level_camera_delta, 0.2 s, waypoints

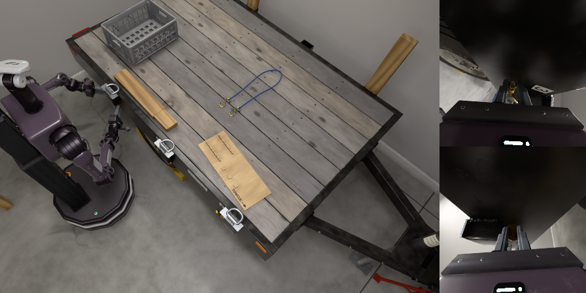R -596 1612 1156, 6 -9 99, 10 99 8, 18. L -712 1611 1293, 98 18 -8, 19 -97 18, 18. Base. Camera 2246, 3 88 48, 100 -4 0

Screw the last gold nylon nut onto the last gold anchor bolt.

R498498502490499512482 L502500497518501479482 B500501500
